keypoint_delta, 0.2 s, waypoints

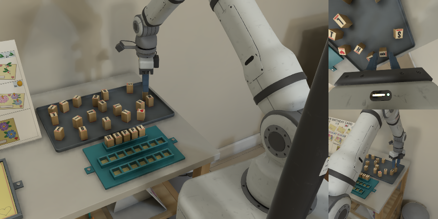R -39 608 1035, 0 100 -1, -9 1 100, 33. Base. Camera 670, 3 57 82, 100 -5 0

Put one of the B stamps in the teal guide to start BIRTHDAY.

R500505500499501500500501500 B500500500
